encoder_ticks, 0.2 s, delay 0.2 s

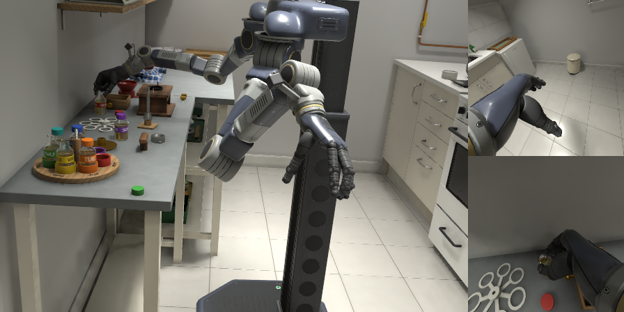R joints 57 62 -54 44 93 -55 -1, 652 -435 83, 26 68 -69, 93 -36 -1, 11, tips 15 28 124, 15 64 126, 6 43 74, -10 40 66, -21 39 59. L joints 51 43 49 119 -30 -93 13, 63 645 185, 24 34 -91, 64 -76 -12, 96, tips 15 12 123, 21 -106 124, 4 -106 125, -13 -107 122, -28 -104 102. Torso joints 589. Base. Camera 289 1512 546, -8 -94 -34, -100 6 7
2702,2753,1429,2544,3105,1420,2038,11,15,28,124,15,64,126,6,43,74,-10,40,66,-21,39,59,2624,2541,2608,3403,1708,995,2197,96,15,12,123,21,-106,124,4,-106,125,-13,-107,122,-28,-104,102,589,0,0,2048

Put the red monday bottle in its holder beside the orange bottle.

2702,2753,1429,2544,3104,1420,2038,0,16,43,120,18,49,120,6,43,71,-10,40,63,-21,39,57,2624,2541,2608,3403,1708,995,2197,96,15,12,123,21,-106,124,4,-106,125,-13,-107,122,-28,-104,102,589,0,0,2048
